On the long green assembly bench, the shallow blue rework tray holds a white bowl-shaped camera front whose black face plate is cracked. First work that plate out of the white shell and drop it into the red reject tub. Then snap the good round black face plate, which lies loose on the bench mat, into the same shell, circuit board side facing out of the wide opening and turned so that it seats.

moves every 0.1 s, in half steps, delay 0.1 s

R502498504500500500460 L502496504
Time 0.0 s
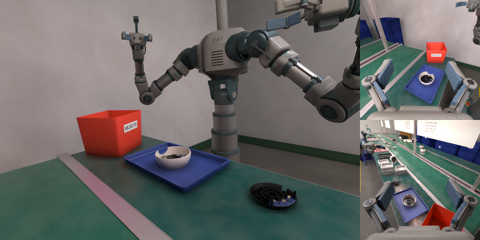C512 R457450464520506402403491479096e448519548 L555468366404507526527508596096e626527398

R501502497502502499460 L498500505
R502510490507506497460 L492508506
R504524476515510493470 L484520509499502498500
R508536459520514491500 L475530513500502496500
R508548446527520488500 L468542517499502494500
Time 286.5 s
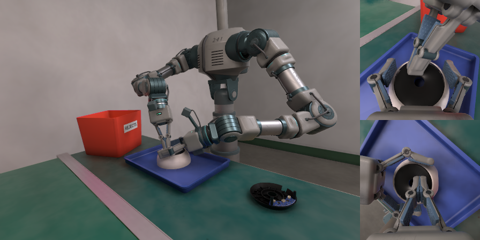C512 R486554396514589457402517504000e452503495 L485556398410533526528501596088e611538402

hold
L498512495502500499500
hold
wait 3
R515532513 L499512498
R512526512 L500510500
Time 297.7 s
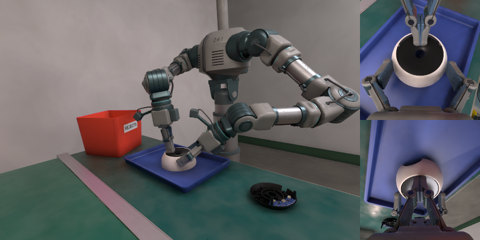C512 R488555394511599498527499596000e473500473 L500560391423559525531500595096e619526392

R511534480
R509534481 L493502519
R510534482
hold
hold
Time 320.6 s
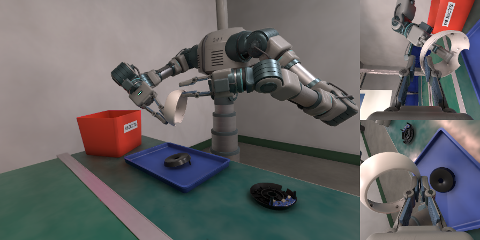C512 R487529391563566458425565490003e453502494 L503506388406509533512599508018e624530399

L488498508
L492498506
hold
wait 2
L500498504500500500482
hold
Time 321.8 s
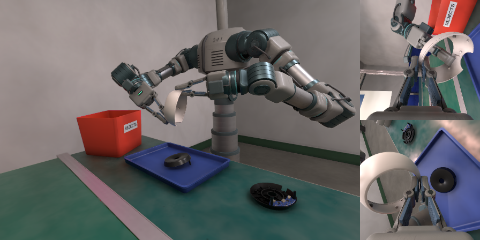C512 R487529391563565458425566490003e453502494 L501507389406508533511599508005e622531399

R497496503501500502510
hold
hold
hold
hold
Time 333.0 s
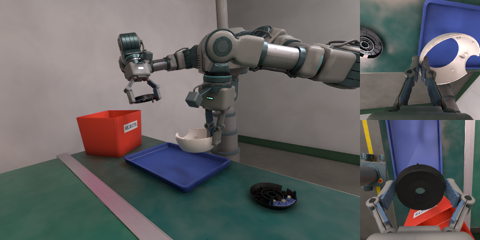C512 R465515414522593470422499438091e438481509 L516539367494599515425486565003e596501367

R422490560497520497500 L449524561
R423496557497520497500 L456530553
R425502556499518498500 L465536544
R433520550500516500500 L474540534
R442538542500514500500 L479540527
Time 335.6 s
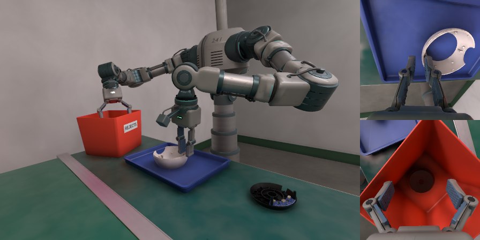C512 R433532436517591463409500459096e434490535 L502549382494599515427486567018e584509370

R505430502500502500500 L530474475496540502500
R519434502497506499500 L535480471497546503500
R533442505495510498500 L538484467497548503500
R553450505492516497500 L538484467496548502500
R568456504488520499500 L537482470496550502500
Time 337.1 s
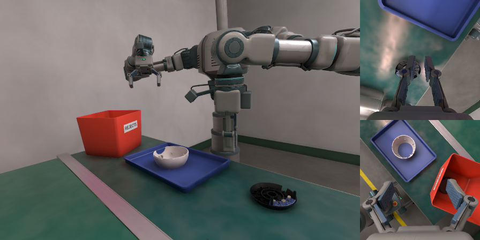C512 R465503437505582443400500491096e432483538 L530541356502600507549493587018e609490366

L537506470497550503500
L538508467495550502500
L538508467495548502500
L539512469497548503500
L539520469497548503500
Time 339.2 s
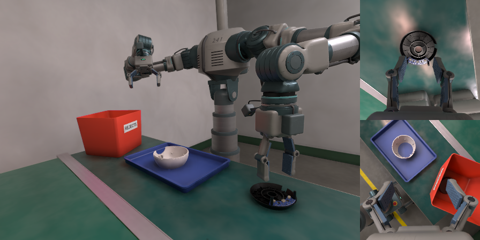C512 R465503437505582443400500491096e432483538 L548551340500600500596500527052e621481369

L494530507
L494532505
L497528503500500500500
L500522504
L502520504
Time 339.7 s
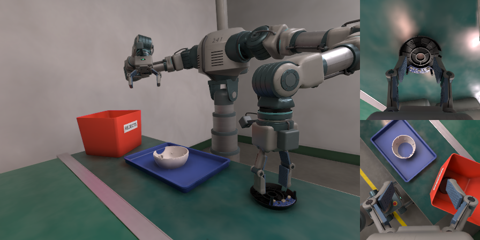C512 R465503437505582443400500491096e432483538 L547559341500600500596500527052e619485369

L501516502
L501512502
L499506503
hold
hold
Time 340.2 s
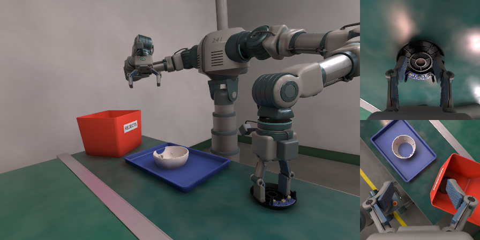C512 R465503437505582443400500491096e432483538 L547563341500600500596500527052e619487369

hold
L502500504500500500490
L502500504500500500490
L502500504502500499490
hold
L502492504
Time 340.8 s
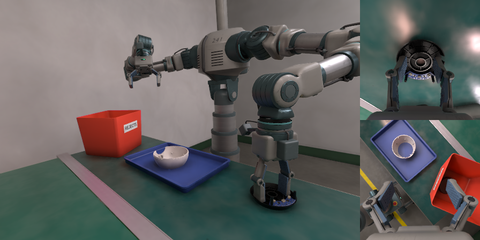C512 R465503437505582443400500491096e432483538 L547563341499600500596500527052e619487369

L500484504499498498500
L494470507499492498460
L490456511500486500490
L484444518500474500490
L478440523500462500490
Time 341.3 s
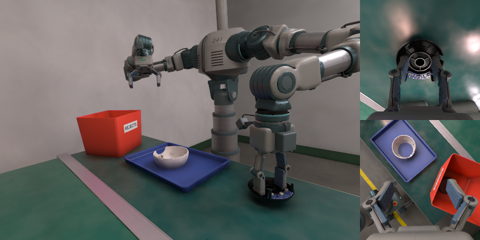C512 R465503437505582443400500491096e432483538 L545556343500600500594500535044e619485368

L469440529500454500500
L466446535500448500500
L461454540500446500500
L456464544500446500500
L451474547499444498500
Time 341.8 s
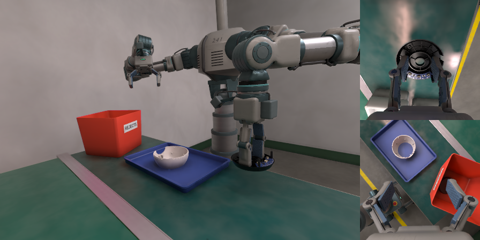C512 R465503437505582443400500491096e432483538 L536543351500600500568500573044e613487367

L448482550500444500500
L448488550498446501500
L449488552498446501500
L447488553500446500500
L447490553500446500500
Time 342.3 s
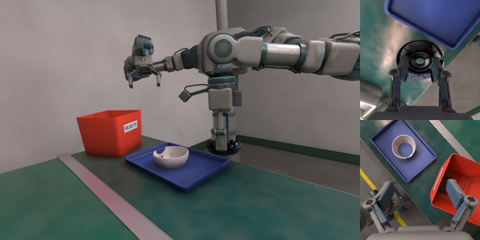C512 R465503437505582443400500491096e432483538 L522539364500600500524500597044e599497365

L447494553500444500500e435528503
L449496552498444501500e438512500
L449500552498446501500e439500497
L451504551500448500500e441502501
L454504545501452502500e448498502
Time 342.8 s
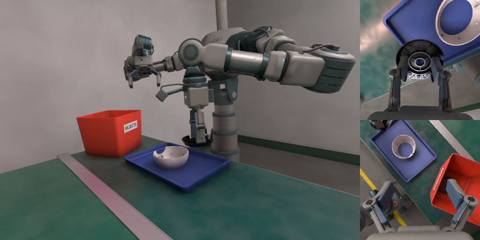C512 R465503437505582443400500491096e432483538 L507539377500600499473501596044e583500365

L461502540501458502500e453498504
L473500528500470500500
L482500519500480500500
L492498510
hold
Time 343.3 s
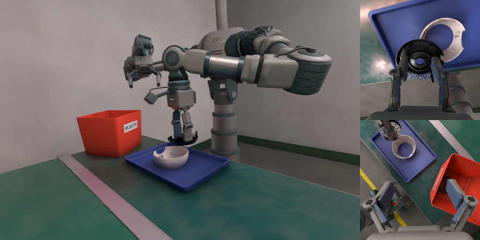C512 R465503437505582443400500491096e432483538 L499540385500600500446500584044e575501366

L502496504498500501500
hold
L503498501
L501498502
L496502506
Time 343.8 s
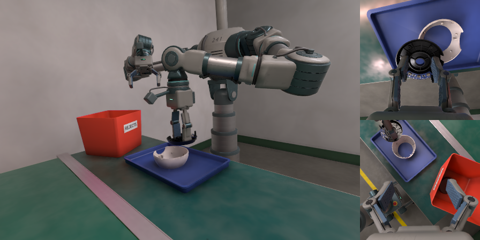C512 R465503437505582443400500491096e432483538 L499540385500600500446500584044e575501366

L489508514500498500500
L479518523
L471526528
L468530532500498500500
L470534531
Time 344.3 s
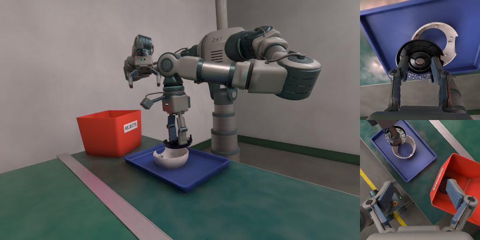C512 R465503437505582443400500491096e432483538 L494546390500600500445500584044e568505369

L478536523
L487538515
L495536509
L499530503
L503524501
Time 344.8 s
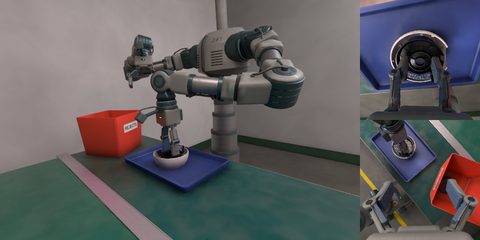C512 R465503437505582443400500491096e432483538 L489556394501600500445500583044e566509372

L503516501
L503510501
L501506502
hold
L501506502500498500500
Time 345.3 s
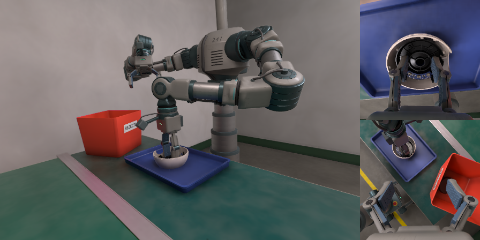C512 R465503437505582443400500491096e432483538 L489559394500600500445500583044e566510373

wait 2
L503508501
L503510501500498500500
L502514499
L502518499500496500500
L502524499
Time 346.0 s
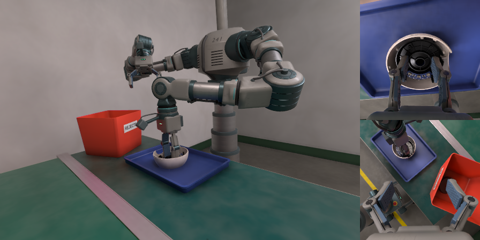C512 R465503437505582443400500491096e432483538 L489559394500600500444500583044e566510373

L503528501
L503532501
L503536501
L503538501
L503540501
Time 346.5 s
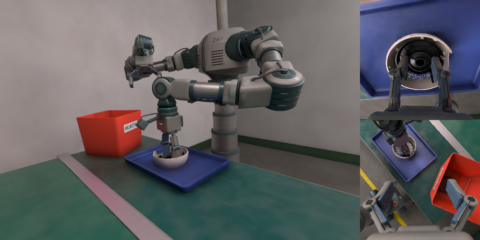C512 R465503438505582443400500491096e432483538 L489560394499600499443500582045e566511373

hold
hold
L503534501
L503530501
L503520501
L503510501
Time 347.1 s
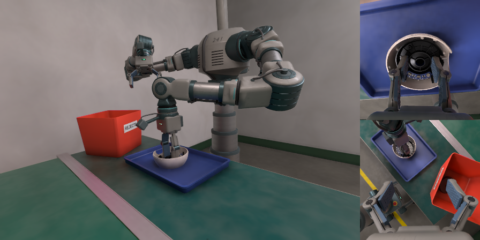C512 R465503437505582443400500491096e432483538 L489560394500600499443500582045e566511373

L503504501501500497500
L503500501498500495500
L503498501495500494500
L504498500494500492500
L503496501495500489500
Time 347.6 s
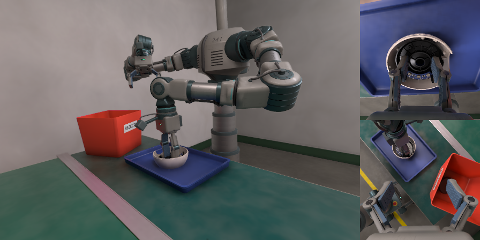C512 R465503437505582443400500491096e432483538 L489560394503600498443504582045e563510373

L503496501495500489500
L503498501493500490500
L501498502494500492500e476488500
L501500502496500491500
L501500502496500491500e478486501
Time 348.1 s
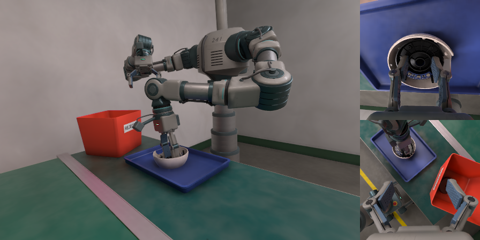C512 R465503437505582443400500491096e432483538 L489560394513599493444513582044e558508374

L501502502e485490500
hold
hold
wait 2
L501502502
L501502502501500502500
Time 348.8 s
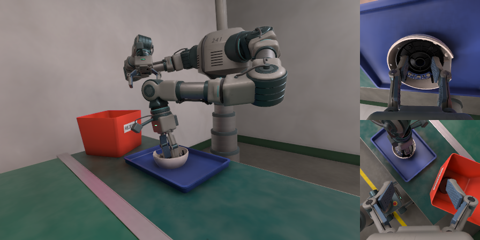C512 R465503437505582443400500491096e432483538 L489560394516598492445516582044e557507373

L499504503502500504500
L499506503502500504500
L499508503502500505500
L499510503
L499512503504500505500
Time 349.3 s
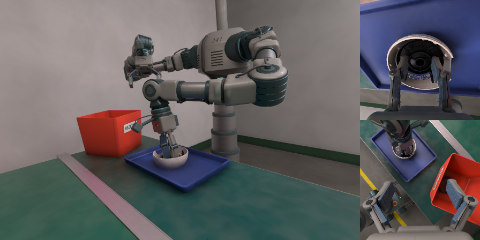C512 R465503437505582443400500491096e432483538 L489560394514599492444515582044e557507373

hold
L499514503504500505500
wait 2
L497518503
L497520503
L496524502505498506500
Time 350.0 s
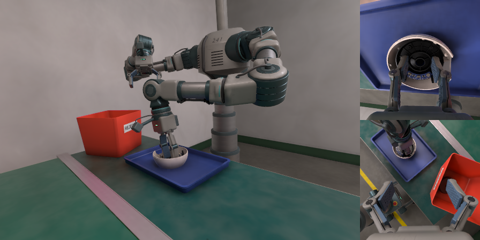C512 R465503437505582443400500491096e432483538 L489560394513599492444515581044e557507373

L494526501505496506500
L497528503507502506500
L499528507507508506500
L498528505507504506500
L498528501507496506500
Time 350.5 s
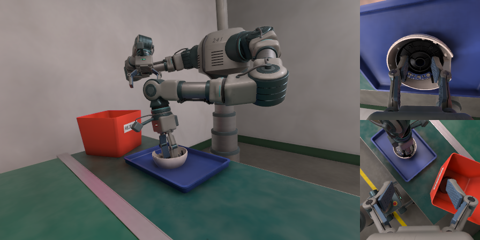C512 R465503437505582443400500491096e432483538 L488560394512599491444514582045e557507373

L499530503507500506500
L501530508509506505500
L501528506
L500528504507502506500
hold
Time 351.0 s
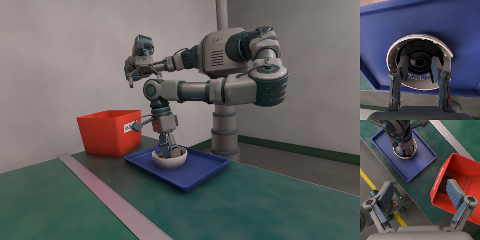C512 R465503437505582443400500491096e432483538 L488560394512599491444514582045e557507373

hold
L501514502504500500500
L501502502502500499500
L501500502
L503500501500500500500
L503500501
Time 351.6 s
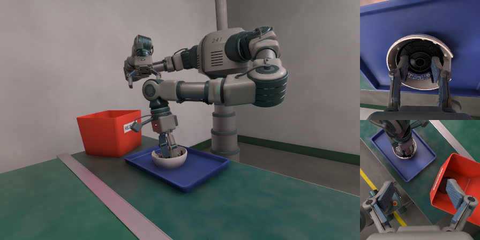C512 R465503437505582443400500491096e432483538 L488560394513599492444514582044e557507373

hold
hold
L503500501500500500510
hold
hold
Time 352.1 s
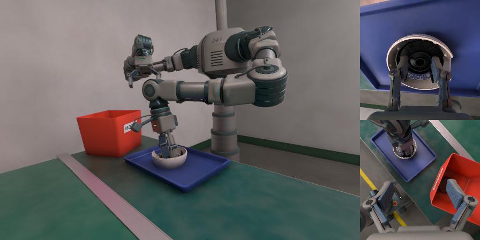C512 R465503437505582443400500491096e432483538 L488560394513599492444514582054e557507373

hold
L501494502
L501492502
L499486503501498502500
L499482503
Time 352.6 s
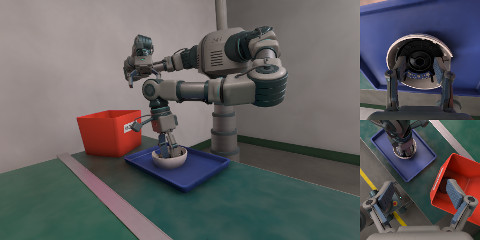C512 R465503437505582443400500491096e432483538 L488559394513599492443514581055e557507373

L497480503502494504500
L496478506502488505500
L496480506504482509500
L494484507505478511500
L494488507505478511500
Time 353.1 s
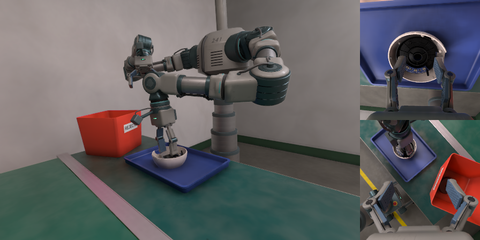C512 R465503437505582443400500491096e432483538 L487554395507600496433508574055e558506373

L494488507505480511500
L496492506504484509500
L498494505502488505500
L499496503502492504500
hold
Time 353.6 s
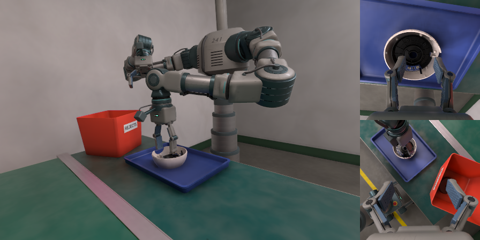C512 R465503437505582443400500491096e432483538 L485553396500600500423500564055e561507372

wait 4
L503496501
hold
hold
L502498499
hold
L501498502500500500536
hold
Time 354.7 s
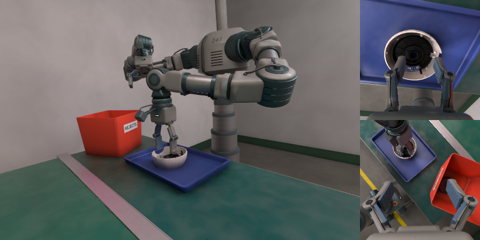C512 R465503437505582443400500491096e432483538 L485553396500600500423500564055e561507372

hold
hold
hold
hold
L503498501
L503502501
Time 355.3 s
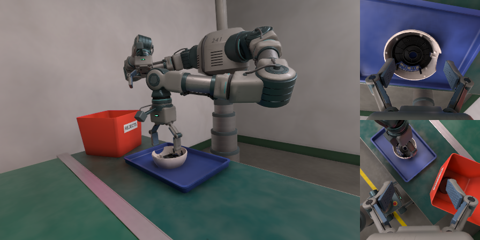C512 R465503437505582443400500491096e432483538 L485553396500600500423500564091e561507372

L503506501
L501512502
L501518502
L501522502
L503522501
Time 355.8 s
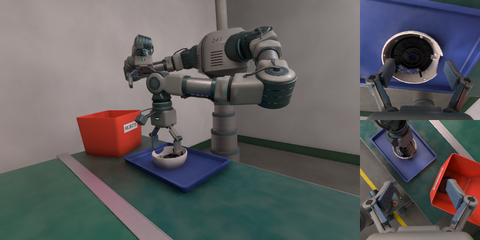C512 R465503437505582443400500491096e432483538 L485557396500600500423500564091e561509373

L503518501
L501514502
L501508502
L501506502
hold
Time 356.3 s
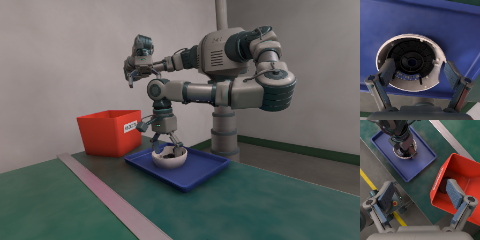C512 R465503437505582443400500491096e432483538 L486561396501600500423501564092e562510374

hold
hold
L501502502501500502460
L501502502501500502460
L501502502502500504460
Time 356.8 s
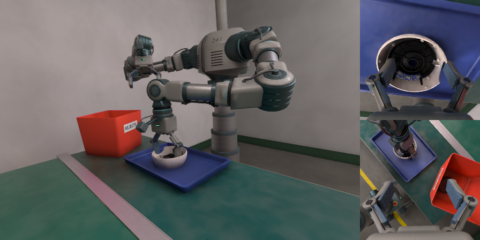C512 R465503437505582443400500491096e432483538 L485560396501600499423502564080e561510374

L501508502503502503460
L503514501502500499460
L505518502500500496460
L503512501499500498490
L503512503499500498490
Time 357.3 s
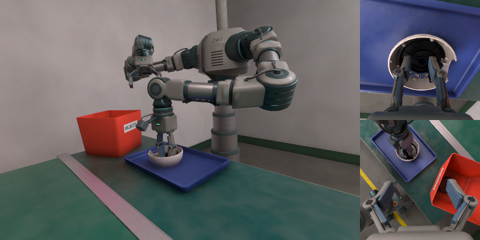C512 R465503437505582443400500491096e432483538 L485560396499600501423499564032e562510373

L503512503497500499490
L503512503499500498490
L502512504498500496490
L502512504498500496490
L502512504497500497490
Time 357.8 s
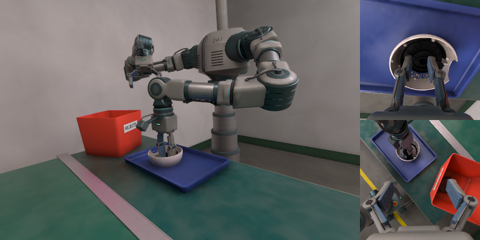C512 R465503437505582443400500491096e432483538 L486560396499600501423499564030e562510373

hold
hold
L501506502498500496510
L502498499498500496505
L502494499
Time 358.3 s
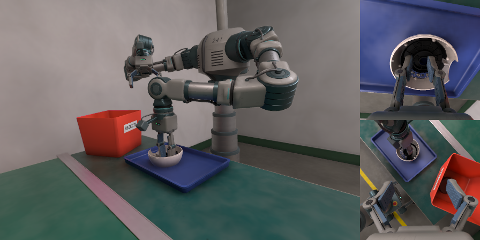C512 R465503437505582443400500491096e432483538 L486560395500600501423499564037e562510373

L501486502
L500480504
L498478505
L497484508
L497490508
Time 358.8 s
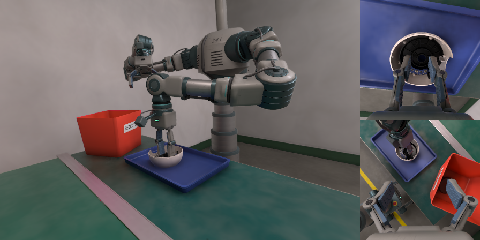C512 R465503437505582443400500491096e432483538 L485556396500600500423500564034e561509373

hold
hold
hold
L501502502500500500520
L503506501
L503512501501500502500
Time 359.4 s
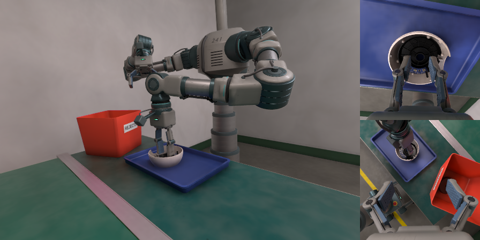C512 R465503437505582443400500491096e432483538 L485557397501600500423500564048e560509373

L503514501
L503514501501500502500
L502514499501500502500
L500514500502500504500
L501514502
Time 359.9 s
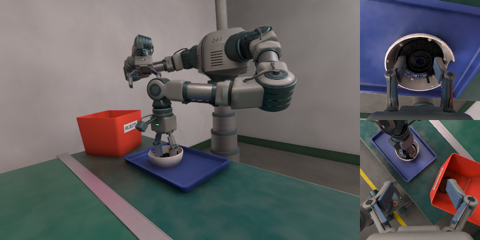C512 R465503437505582443400500491096e432483538 L485560397499600501423498564055e562510373

L501520502
L501524502503500503500
L499528503
L498530505
L496528506505502502506
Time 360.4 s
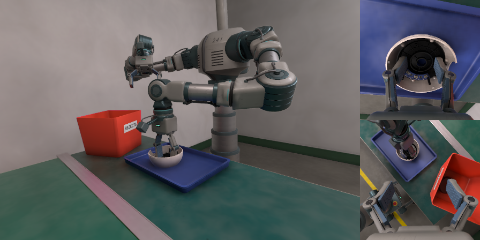C512 R465503437505582443400500491096e432483538 L485561396498600500423499564056e562511374

hold
hold
hold
hold
L500512504503502501500
L500502504499502498500
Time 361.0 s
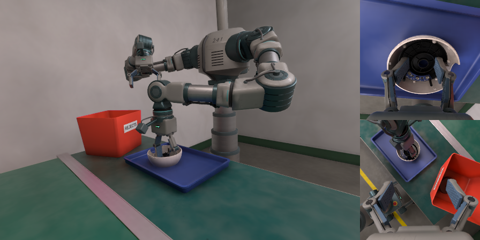C512 R465503437505582443400500491096e432483538 L485562396499600500423499564056e561511374

L498494505498500496500
L498490505499500498500
hold
hold
hold
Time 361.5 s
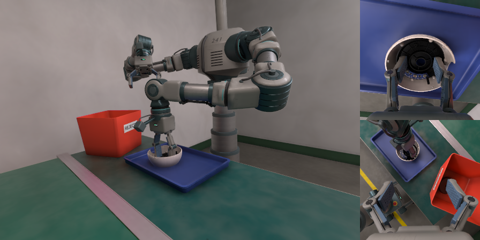C512 R465503437505582443400500491096e432483538 L484560397501600499423502564054e560510374

hold
hold
L503498501499500498460
L503498501499500498460
L503498501500500500460
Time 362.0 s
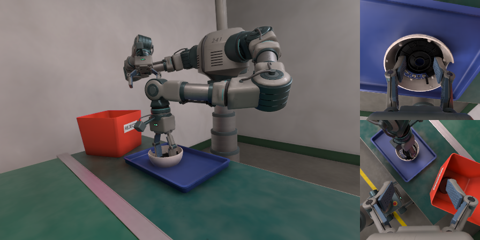C512 R465503437505582443400500491096e432483538 L484560397502600498423503564046e559510374

L503502501500500500460
L503510501500500500490
R500498500 L503518501500500500490
L503526501501500502481
L503530501503500503500
